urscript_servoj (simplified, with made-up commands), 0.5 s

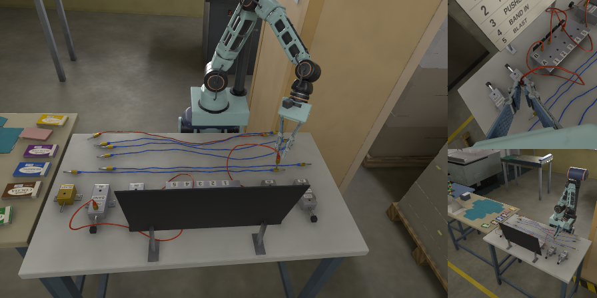R joints -85 16 -57 107 -16 49 71, 495 183 1126, 44 -24 -86, -51 -86 -2, 11. Torso joints 373. Base. Camera 1202 -153 1809, -72 14 -68, 11 99 9
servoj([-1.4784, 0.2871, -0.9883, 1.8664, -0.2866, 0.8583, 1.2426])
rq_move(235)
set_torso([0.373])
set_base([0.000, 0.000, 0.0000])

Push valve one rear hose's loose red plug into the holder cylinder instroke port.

servoj([-1.4857, 0.4360, -0.9761, 2.0016, -0.3320, 0.6308, 1.3653])
rq_move(255)
set_base([0.000, 0.000, 0.0001])
